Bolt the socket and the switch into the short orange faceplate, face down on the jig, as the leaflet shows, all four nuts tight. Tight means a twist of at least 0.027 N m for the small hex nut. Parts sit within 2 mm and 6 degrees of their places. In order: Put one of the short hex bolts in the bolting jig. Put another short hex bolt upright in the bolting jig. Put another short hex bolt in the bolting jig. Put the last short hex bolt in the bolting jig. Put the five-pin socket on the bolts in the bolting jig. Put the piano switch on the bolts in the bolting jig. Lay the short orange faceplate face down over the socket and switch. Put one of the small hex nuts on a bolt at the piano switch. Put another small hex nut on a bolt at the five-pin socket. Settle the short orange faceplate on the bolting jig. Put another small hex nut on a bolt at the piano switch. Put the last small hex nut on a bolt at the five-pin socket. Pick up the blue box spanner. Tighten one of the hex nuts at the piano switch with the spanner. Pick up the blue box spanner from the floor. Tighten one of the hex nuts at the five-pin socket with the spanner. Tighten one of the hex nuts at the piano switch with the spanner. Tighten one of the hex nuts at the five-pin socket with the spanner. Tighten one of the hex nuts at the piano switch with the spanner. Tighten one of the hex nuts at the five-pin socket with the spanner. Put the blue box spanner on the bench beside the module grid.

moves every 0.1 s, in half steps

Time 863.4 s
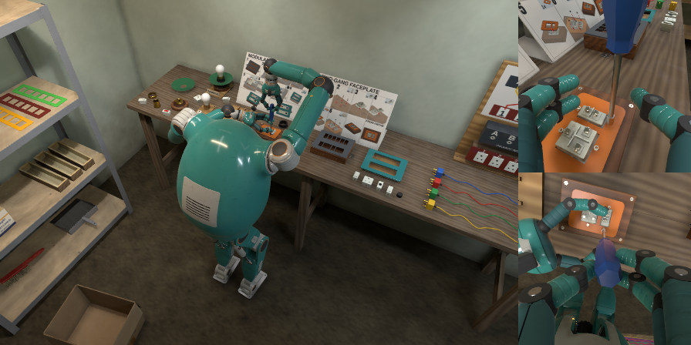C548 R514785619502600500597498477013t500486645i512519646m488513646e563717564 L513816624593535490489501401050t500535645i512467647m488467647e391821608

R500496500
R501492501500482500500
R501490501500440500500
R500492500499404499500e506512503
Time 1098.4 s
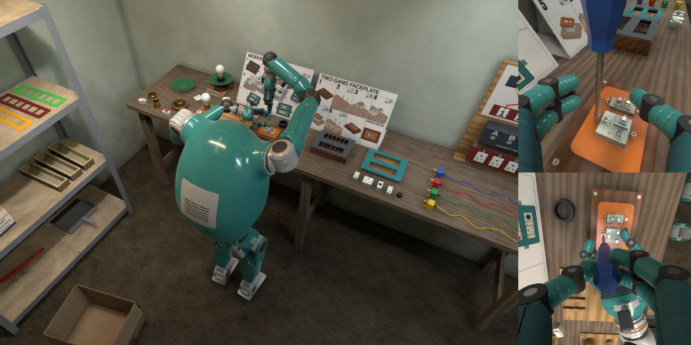C548 R514786634502600497454498411014t500483645i512513646m488516646e554741576 L510817635593535489488500401049t500534645i512467646m488468646e395821606

R497498497500610503500
R499500499500610500500
R496500499500610500500e503494497
R496500499500610503500
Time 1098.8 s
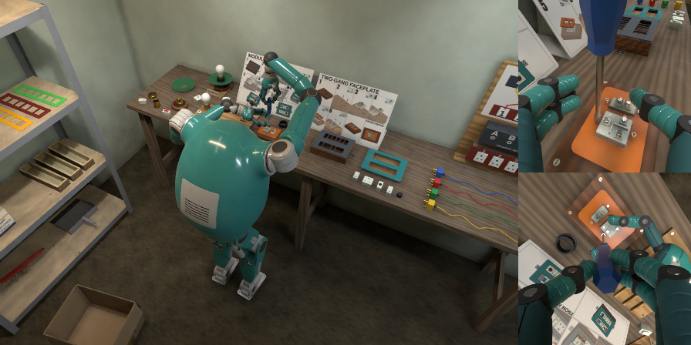C548 R513786634499600497404498473014t500483645i512513646m488516646e555739575 L510817635593535489488500401049t500534645i512467646m488468646e395821607

R497498500500610503500
R499500501499610501500
R496500502500612500500e504490496
R496500502500612500500
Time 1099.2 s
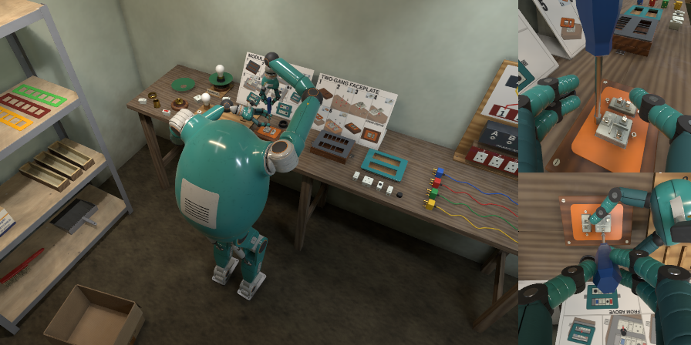C548 R512786634497600498416498553014t500483645i512513646m488516646e556739574 L510817635593535489488500401049t500534645i512467646m488468646e395821607

R499498501500610500500
R500500503500610503500e504490496
R500500503501610501500
R500498503500610500500
